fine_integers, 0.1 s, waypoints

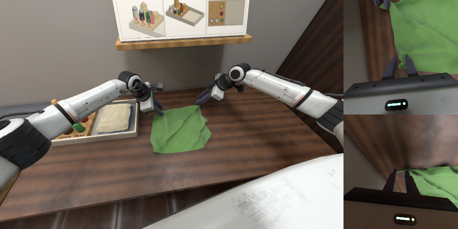R 586 -338 834, 45 28 -85, -78 59 -22, 30. L 583 -114 828, 18 -41 -89, -95 16 -27, 30. Base. Head -19 49. Camera 144 -25 1303, 62 -21 -75, -32 -95 0
58624,-33774,83408,-12237,22806,515,2981,58301,-11390,82830,18386,-23070,6789,2983,0,0,0,-3285,8497

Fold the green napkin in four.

58387,-33972,83926,-12209,22814,606,3280,58195,-11044,83492,18383,-23075,6814,3283,-4,-5,-2,-3265,8497
